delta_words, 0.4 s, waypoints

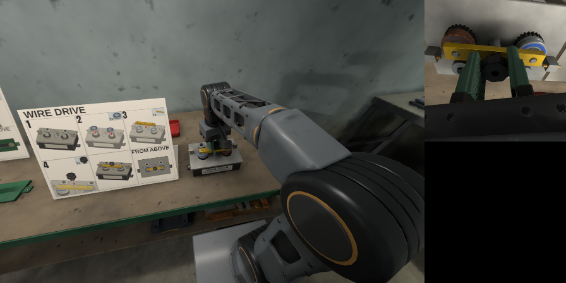R 11 368 373, 0 100 0, -89 0 -46, 29. Base. Camera 483, 0 69 73, 100 0 0

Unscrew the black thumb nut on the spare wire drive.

R right 1 ccw 54 tipleft 1 close 29 B500500500
